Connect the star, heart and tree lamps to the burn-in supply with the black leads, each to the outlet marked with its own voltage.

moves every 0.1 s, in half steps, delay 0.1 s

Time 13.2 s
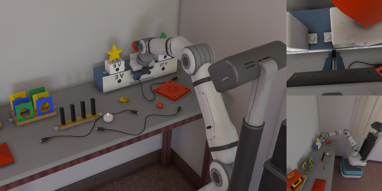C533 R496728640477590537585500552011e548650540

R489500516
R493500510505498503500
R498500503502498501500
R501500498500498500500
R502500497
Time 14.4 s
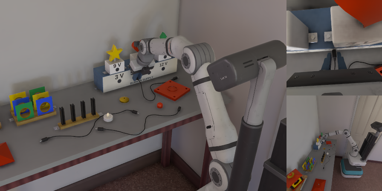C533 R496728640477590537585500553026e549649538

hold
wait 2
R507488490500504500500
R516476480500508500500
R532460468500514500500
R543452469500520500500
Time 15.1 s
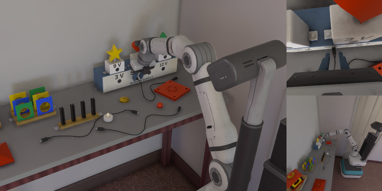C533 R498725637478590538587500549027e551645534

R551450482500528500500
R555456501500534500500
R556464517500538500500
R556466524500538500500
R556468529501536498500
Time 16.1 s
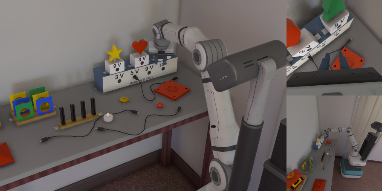C533 R526707643505590544599500489027e557642533

R549520527501536498500
R545534523501534498500
R535534519502526501500
R525528513502518501500
R514514505500510500500
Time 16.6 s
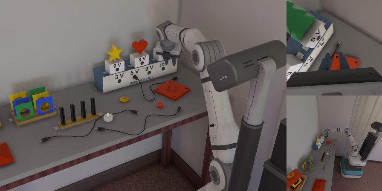C533 R538714649517590541592501461027e558646539

hold
hold
hold
hold
R502514504499498494505
R504530508497498491500
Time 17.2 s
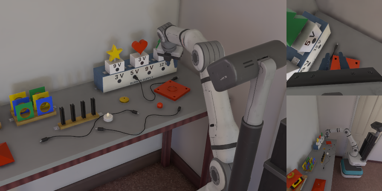C533 R539715650518590541591500459027e557647540

R508546513495498487500
R513552514495496487500
R513558516495496487500
R515558517497498491500
R514550519499500494500
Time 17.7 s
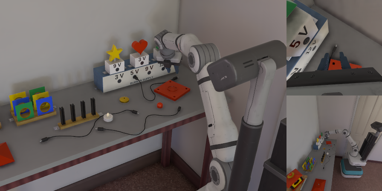C533 R542728653528589537591487462032e554654548

R513540516499500497500
R509530511
R507520507
R505510503
hold
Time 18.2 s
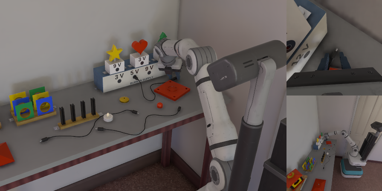C533 R544736657529588537591486462032e554657551

hold
R498492496
R494476491
R489462485
R489464485
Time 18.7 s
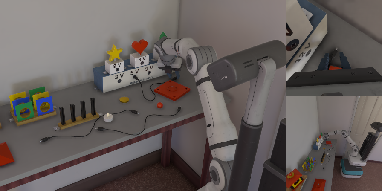C533 R543732655529588537591486462032e554655549

R492478490
hold
hold
hold
R502502501502500504500
R505506503503500509500
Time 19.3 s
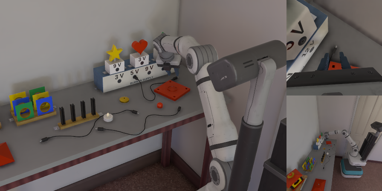C533 R542730654528588537591487462032e554654547

R509510504504500515500
R509516504506502516500
R509522508505502513500
R506528512503500509500
R506526512
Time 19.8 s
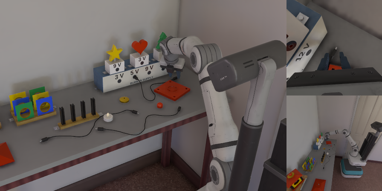C533 R544735656518590540592499461032e558653548

R506520509502500501500
hold
hold
R500502500500500500468
hold
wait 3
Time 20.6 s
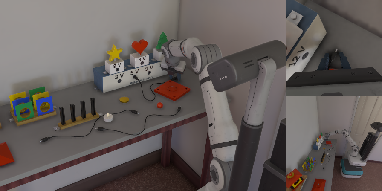C533 R545737657517589541592500461032e558654549

hold
hold
hold
hold
hold
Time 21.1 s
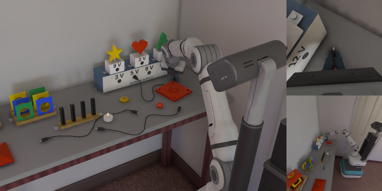C533 R544737657517589541592500461011e558654549

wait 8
R502486501500496500500
R500468500500492500500
R499444497500486500500
R500432493499478502500
R502434487499470502500
R500446483500464500500
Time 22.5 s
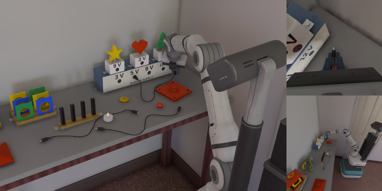C533 R545725656511590543596500473011e561649543

R499460480500464500500
R499468480500464500500
R500472478498464499500
R500474478497464501500
R498476482499464502500
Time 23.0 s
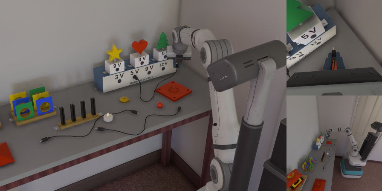C533 R544716651497590544600500506011e565643536

R495478487500462500500
R489482498500462500500
R484488513499464502500
R475496529499466502500
R470504540498470499500
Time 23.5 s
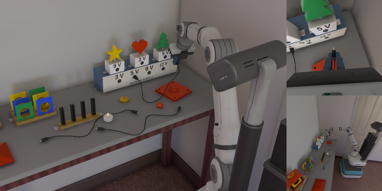C533 R542711650482590540592501539011e567644538

R472506541500476500500
R479506534500484500500
R490502518
R497502505
hold
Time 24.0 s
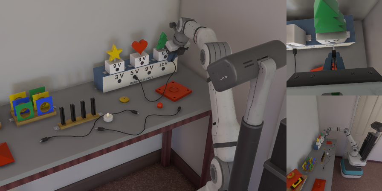C533 R536712658477590536585501553011e566650546

hold
hold
R498498503503498499500
R494498508
R493498510
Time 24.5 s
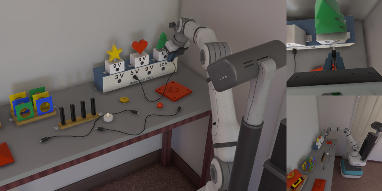C533 R536712659477590537585500553011e565650546

R493500510
R493498510
R492498512
R492498512
R491500513
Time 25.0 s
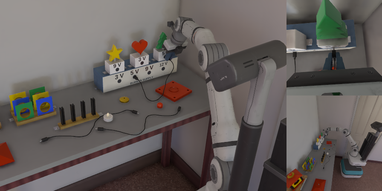C533 R534712662477590537585500553011e564653549

R489500516503500502500
R486500520505500503500
R485500521507500505500
R485500521508500503500
R484500523
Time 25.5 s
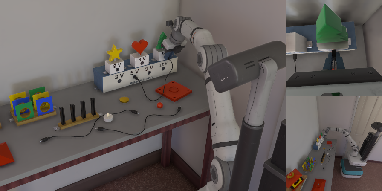C533 R533712663477590537585500553011e564655551

hold
hold
R489500516
R493500510505498503500
R498500503502498501500
R501498498500500500500
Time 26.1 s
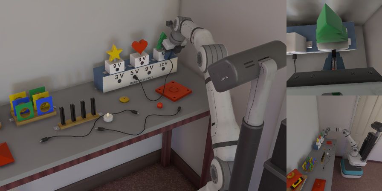C533 R533712663477590537585500553011e564654550

hold
R502498497
hold
hold
R502498497498500499516
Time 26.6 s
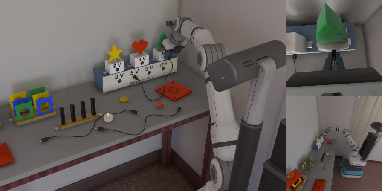C533 R533712663477590538585500553011e564654550

hold
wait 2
R500500500
hold
hold
R506490487
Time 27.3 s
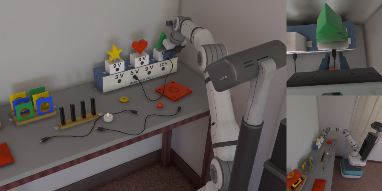C533 R533712662477590537585500553027e564654550

R515478474500504500500
R525464454502508501500
R527462436500514500500
R524468417498522499500
R517480402498528499500
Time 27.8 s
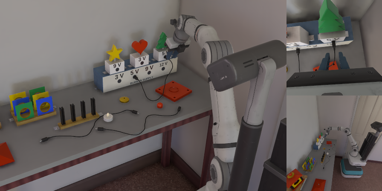C533 R538705651480590539589500546027e567642535

R511498396497532501500
R508508394497534501500
R506522397497534498500
R506526397497534498500
R506532397497536501500
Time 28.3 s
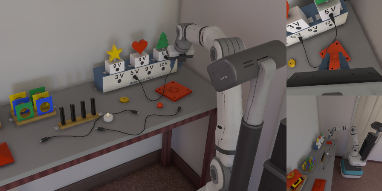C533 R541707624493591542598500518027e569631511

R506534397497536501500
R506540400497534501500
R505546404497534501500
R505552411497534501500
R504554420497530501500
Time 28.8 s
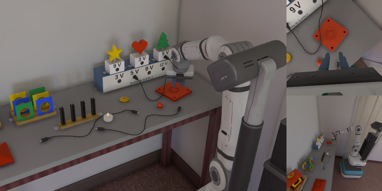C533 R542718598505591541599501486027e572627494

R503550439497524501500
R501536460497516501500
R501520481
hold
R501500498500502500500
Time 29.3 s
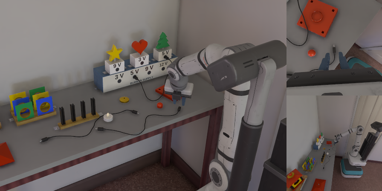C533 R543727586511592538596500471027e572627492

R500500500
R500500500500500500500
R501502503
R501514506
R500528510
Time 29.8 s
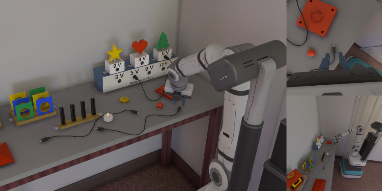C533 R543728586511592538596501471027e572627493

R503538514498502499500
R504540515
R503534514
R503524509
hold
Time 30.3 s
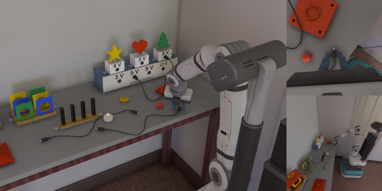C533 R543737590512592538595500470027e568628501

R502504501
hold
hold
R502502501500500500473
hold
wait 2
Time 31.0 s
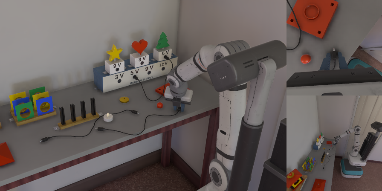C533 R544737590512592538595500470013e568628501

hold
hold
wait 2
R500486500
R499466502501496498500
R488436504500492500500
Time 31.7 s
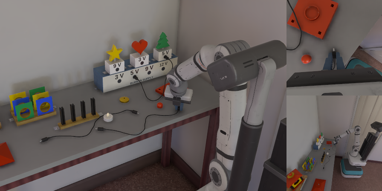C533 R544734590512592538596500471011e569628499

R473420511500484500500
R449422518500476500500
R425436528500468500500
R407458533500462500500
R402478537500460500500
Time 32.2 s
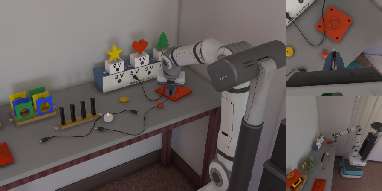C533 R528717596503592540600499494011e568628498

R399492537500460500500
R396502538499460502500
R396510538499462502500
R398516542502462501500
R401524548502462501500
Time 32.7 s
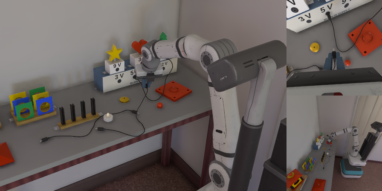C533 R501718606489592538596499530011e557633512

R406530555500466500500
R422540560499472502500
R440544558501478503500
R463536550502486501500
R478526536502492501500
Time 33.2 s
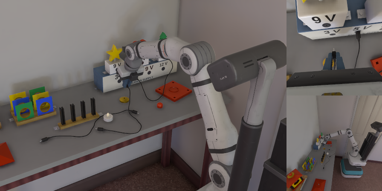C533 R483727620481592534586499551011e544644528

R490514518
R498504506
R500498500500500500500
hold
R499500502
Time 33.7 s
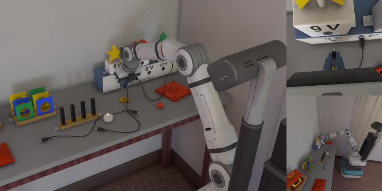C533 R481729623480592534585500553011e543646531

R497498508498500499500
R494496515497500498500
R494498520494500498500
R494496520494500498500
R493498517
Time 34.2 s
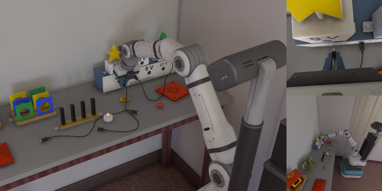C533 R480728627481593530585500553011e541649535

R493498514
R491498513
R491500513
R490500515503500502500
R488500521
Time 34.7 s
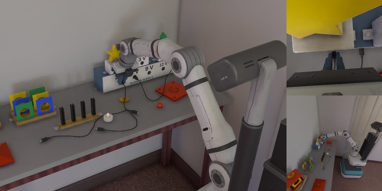C533 R478728629482594529585500553011e539652537

R486500524507500505500
R485500526509500504500
hold
hold
R490500518507498505500
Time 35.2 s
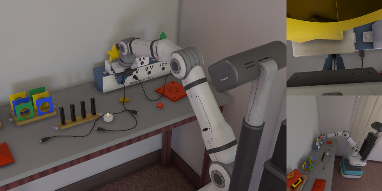C533 R478728630482594530585500552011e539653538

R495500511505498503500
R499500504502500501500
R501500498500500500500
R502500497
hold
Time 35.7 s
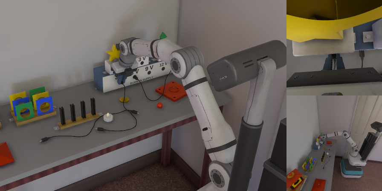C533 R478728630481593530585500553011e539652537

hold
R502500497498500499516
hold
hold
hold
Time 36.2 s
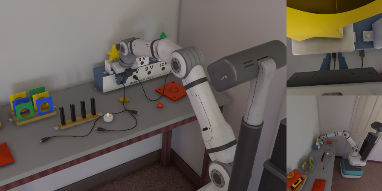C533 R478728630481594530585500553027e539652537

hold
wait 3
R507488490500498500500
R514476476500496500500
R522462454502492501500
R521458434502488501500
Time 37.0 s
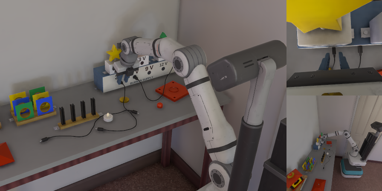C533 R481724625480593530583500556027e543647533

R507460415502480501500
R492468402502472501500
R482480395502468501500
R476486394501466503500
R472494393499466502500
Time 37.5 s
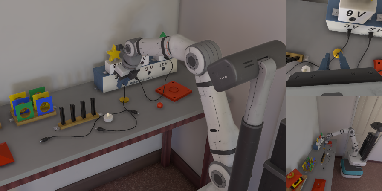C533 R479717599472592526567500574027e550636515

R472496393499466502500
R473498391501464503500
R473500391501464503500
R472506393501466503500
R472516396501466503500
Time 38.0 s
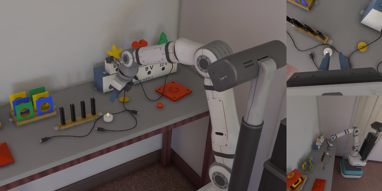C533 R471717571463592517540500591027e556630502

R475530403501466503500
R477542414499468502500
R484544435499476502500
R490536459499486502500
R496520481
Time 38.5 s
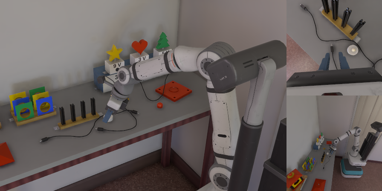C533 R466726551459591508518500598027e556630498

R499506494500498500500
R500498500500498500500
hold
hold
R492514504
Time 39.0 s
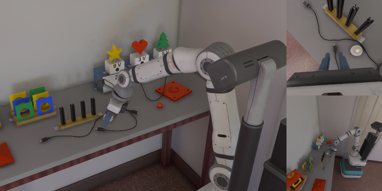C533 R466727550459591507516500599027e556630498

R484530506
R478540507
R479540505500502500500
R485534504
R491526503
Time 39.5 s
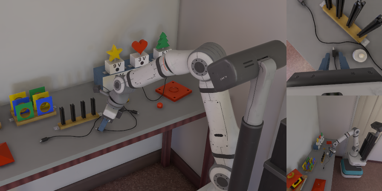C533 R461736552459591507517500599027e548633502

R496512499
R498504499
hold
hold
R498504499498500499474
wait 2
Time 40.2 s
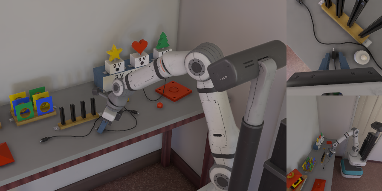C533 R461737552459591507517500598027e547633503

hold
hold
R498504499
hold
hold
hold
